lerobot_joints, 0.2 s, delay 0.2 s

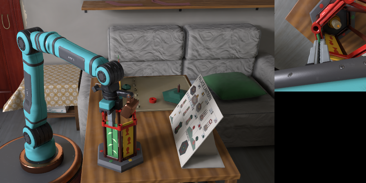R joints 31 5 90 0 85 -17, 620 -330 219, 0 0 -100, 23 97 0, 3. Base. Camera 944 -1379 931, -18 87 -46, 98 21 0
{"j1.pos": 30.6, "j2.pos": 5.0, "j3.pos": 90.1, "j4.pos": 0.0, "j5.pos": 85.0, "j6.pos": -17.5, "grip.pos": 3, "forward.pos": 0.0, "left.pos": 0.0, "turn_left.pos": 0.0}

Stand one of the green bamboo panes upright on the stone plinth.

{"j1.pos": 30.6, "j2.pos": 5.0, "j3.pos": 90.1, "j4.pos": 0.0, "j5.pos": 85.0, "j6.pos": -17.5, "grip.pos": 15, "forward.pos": 0.0, "left.pos": 0.0, "turn_left.pos": 0.0}
